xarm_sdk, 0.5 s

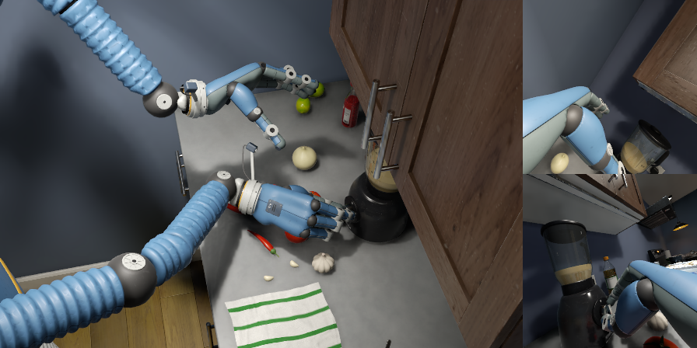R 986 -73 1004, 86 -14 -50, 12 -88 46, 11, tips 26 49 198, 28 102 200, 11 70 119, -18 65 106. L 914 85 1249, 65 -66 -38, -75 -65 -13, 154, tips 27 18 196, 37 -167 199, 7 -168 200, -22 -168 194. Camera 425 -872 2362, 24 57 -78, 92 -39 0
right.set_servo_cartesian([986.4, -72.9, 1004.2, 137.4, -47.7, 41.7])
right.set_gripper_position(60)
right.move_thumb(26.4, 49.1, 197.8)
right.move_index(28.5, 101.7, 200.2)
right.move_middle(10.6, 70.2, 118.8)
right.move_ring(-18.3, 64.6, 105.6)
left.set_servo_cartesian([914.4, 84.7, 1249.2, -161.1, -66.6, -66.2])
left.set_gripper_position(850)
left.move_thumb(26.7, 17.9, 196.2)
left.move_index(36.7, -166.9, 198.5)
left.move_middle(7.0, -167.7, 199.7)
left.move_ring(-21.9, -168.5, 193.9)

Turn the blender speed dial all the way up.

right.set_servo_cartesian([986.5, -74.3, 1003.4, 163.2, -55.4, 20.4])
right.set_gripper_position(0)
right.move_thumb(27.4, 64.4, 193.9)
right.move_index(31.5, 84.9, 195.0)
right.move_middle(10.8, 69.4, 108.7)
right.move_ring(-18.3, 64.7, 97.1)
left.set_servo_cartesian([914.2, 84.3, 1249.3, -161.0, -66.5, -66.3])
left.move_thumb(26.8, 18.2, 196.4)
left.move_index(36.7, -166.5, 198.8)
left.move_middle(6.6, -168.4, 199.5)
left.move_ring(-22.3, -168.5, 193.8)
